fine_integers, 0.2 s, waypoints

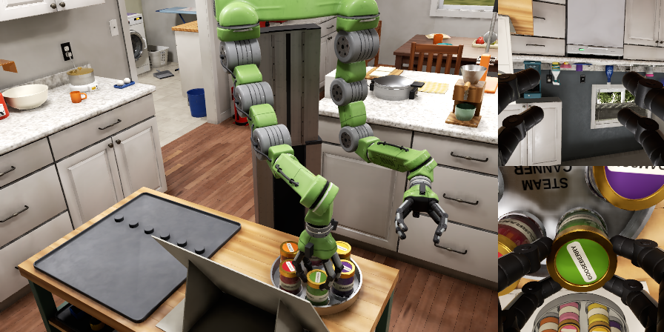R 656 -106 95, 0 0 -100, 72 69 0, 44, tips 19 -29 146, 18 31 146, -18 26 146, -18 -24 145. L 621 191 163, 85 -41 -34, 43 90 0, 68, tips 18 42 146, 18 -42 147, -18 -42 147, -18 42 146. Base. Camera 1492 -384 883, -88 12 -46, 16 99 -5
65619,-10586,9484,-12277,-28884,-3,4399,1855,-2915,14626,1842,3084,14590,-1842,2553,14553,-1842,-2397,14526,62078,19082,16266,4287,18850,-3001,6760,1810,4164,14632,1842,-4197,14679,-1842,-4181,14669,-1842,4227,14640,0,0,0

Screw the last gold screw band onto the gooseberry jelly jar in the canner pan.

65619,-10586,9484,-12393,-28833,-9,2969,1805,-1815,14326,1992,1534,14140,-1692,1303,14203,-1692,-1247,14176,62170,19012,16347,4286,18852,-3003,6777,1805,4219,14727,1842,-4189,14685,-1842,-4173,14675,-1842,4233,14634,1,-35,8
